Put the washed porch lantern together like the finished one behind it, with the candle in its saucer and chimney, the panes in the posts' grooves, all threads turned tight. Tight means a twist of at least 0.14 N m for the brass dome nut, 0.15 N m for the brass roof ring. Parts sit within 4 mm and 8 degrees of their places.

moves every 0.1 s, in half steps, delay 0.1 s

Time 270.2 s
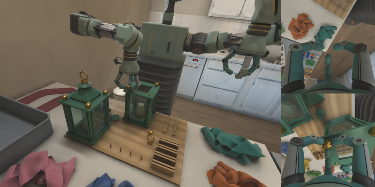C530 R492580397500600500584500554024t500480633i517510632m483510632e431514430 L596542371500600500443500582029t500523633i519489633m480489633e656501405

R499498504500376500500
R499498504501376499500
R499498504500374497500
R499498501500376500500
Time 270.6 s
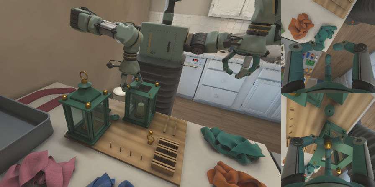C530 R492580397500600500531500595024t500480633i518510633m483510632e431511431 L596542371500600500443500582029t500523633i519489633m480489633e656501405

R497498503500376500500
R499496501500376500500
R500496503501374499500
R499498504500374500500
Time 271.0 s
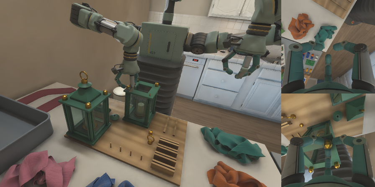C530 R492580397500600500456500590024t500480633i518510633m483510632e432507431 L596542371500600500443500582029t500523633i519489633m480489633e656501405

R497498503499376499500
R497498503499376499500
R499496501501376499500
R500498503500374500500
